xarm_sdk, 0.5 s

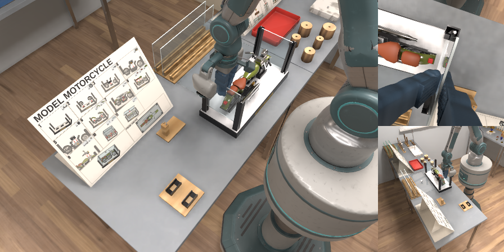R 394 -3 957, 0 0 -100, 0 100 -1, 3. Base. Camera 71 545 1706, 36 -42 -83, -78 -63 -2
arm.set_servo_cartesian([394.4, -3.3, 957.5, -179.7, 0.0, -179.7])
arm.set_gripper_position(29)
base.move(0.0, 0.0, 0.0)

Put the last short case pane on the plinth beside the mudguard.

arm.set_servo_cartesian([393.2, -2.5, 920.3, -179.9, 0.2, -179.5])
arm.set_gripper_position(0)
base.move(0.0, 0.2, 0.0)
